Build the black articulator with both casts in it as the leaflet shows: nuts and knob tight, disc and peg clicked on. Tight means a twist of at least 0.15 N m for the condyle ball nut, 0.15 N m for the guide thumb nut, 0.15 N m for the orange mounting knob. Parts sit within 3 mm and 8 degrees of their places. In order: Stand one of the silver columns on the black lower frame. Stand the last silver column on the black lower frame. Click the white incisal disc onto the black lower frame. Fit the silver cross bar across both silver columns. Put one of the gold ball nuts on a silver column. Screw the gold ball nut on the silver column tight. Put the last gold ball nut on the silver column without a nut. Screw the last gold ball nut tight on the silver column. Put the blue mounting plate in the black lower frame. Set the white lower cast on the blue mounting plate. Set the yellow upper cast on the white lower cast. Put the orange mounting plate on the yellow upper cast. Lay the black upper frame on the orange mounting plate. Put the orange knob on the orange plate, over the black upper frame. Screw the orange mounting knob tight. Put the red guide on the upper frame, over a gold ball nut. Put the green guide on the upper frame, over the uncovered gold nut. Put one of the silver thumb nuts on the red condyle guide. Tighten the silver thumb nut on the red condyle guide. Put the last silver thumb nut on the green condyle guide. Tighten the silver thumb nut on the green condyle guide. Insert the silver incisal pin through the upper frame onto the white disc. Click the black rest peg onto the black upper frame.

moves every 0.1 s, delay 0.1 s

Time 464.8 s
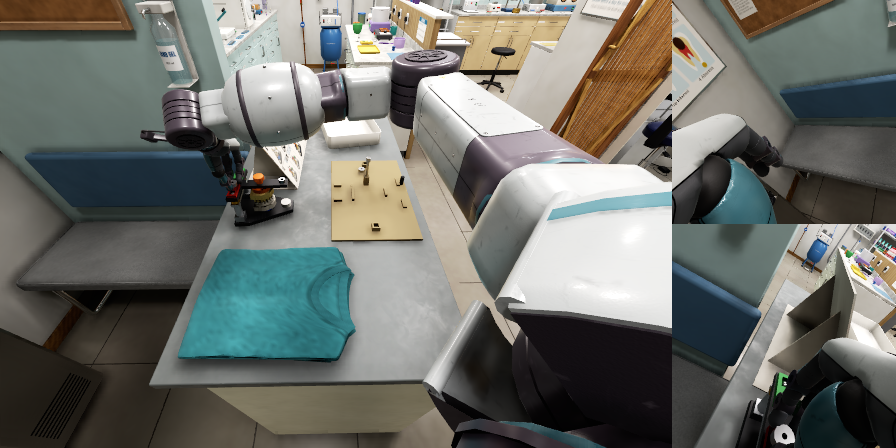C545 R429610397498600500515501599014t521539653i534573654m508575654e544544378 L362528300500600501573501432119t522514652i530370654m506370654e359546197 E453545

R501501499500510498500e486499499
R501501500
hold
R500501500
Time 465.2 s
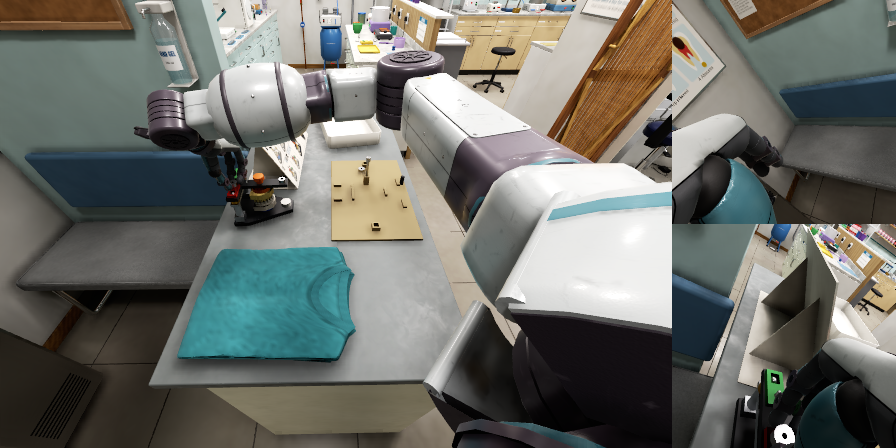C545 R430610396499600500529500596014t521539653i534573654m508575654e537544377 L362528300500600501573501432119t522514652i530370654m506370654e359546197 E453545

Rt502511497i499495499m500494498
Rt501503500i500499500m500499500
R500500500t500499500i500501500m500501500
R501499500
R501499499t500500499i500501500m500501500
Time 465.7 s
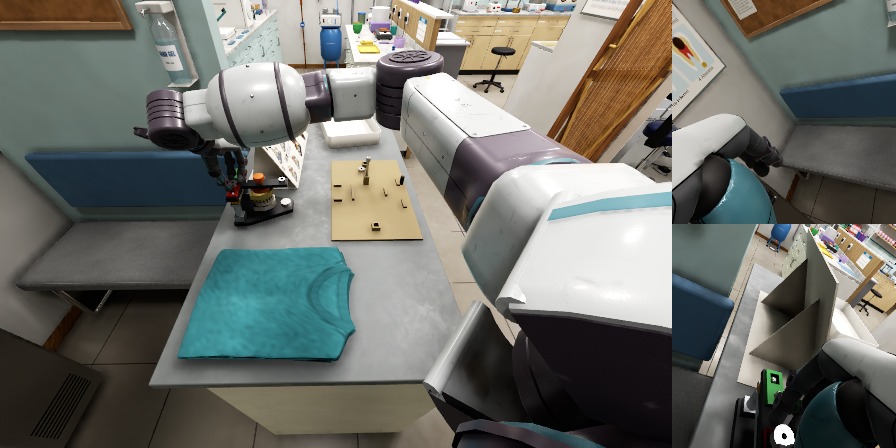C545 R430610396500600500529500596018t521537653i535574655m508576655e537544377 L362528300500600501573501432119t522514652i530370654m506370654e359546197 E453545

R500498499t500499500i500501500
R500497499500498499500t500497500i500504500m500504500
R500498500500491499500t500493500i499510500m500507500
R501499500500482500500m500507500
